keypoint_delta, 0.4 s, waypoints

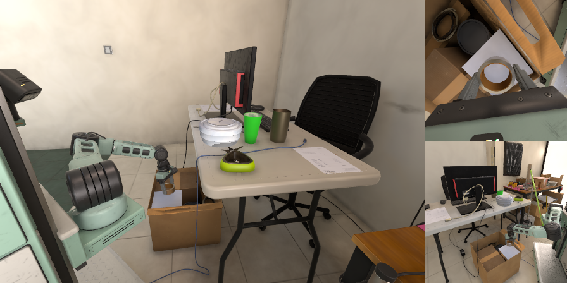R -241 674 905, 14 99 -5, -34 1 -94, 71. Camera 1082, 1 38 92, 100 -2 0

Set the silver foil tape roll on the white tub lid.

R514347487499499495512501512
